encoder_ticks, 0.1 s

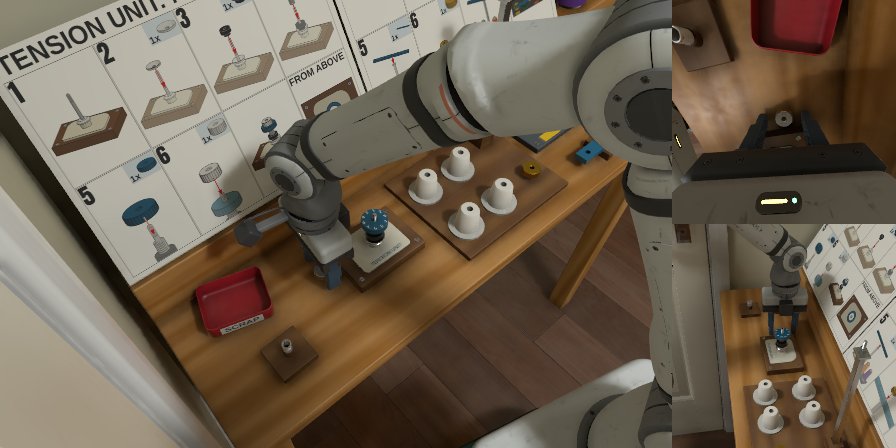R joints -34 22 112 0 46 -65, 456 261 18, 0 -1 -100, 99 15 0, 49. Torso joints 323. Camera 53 379 676, 56 -21 -80, -41 -91 -6
1666,2294,3326,2043,2577,1311,49,323

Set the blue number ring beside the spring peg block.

1668,2271,3318,2049,2601,1333,49,323
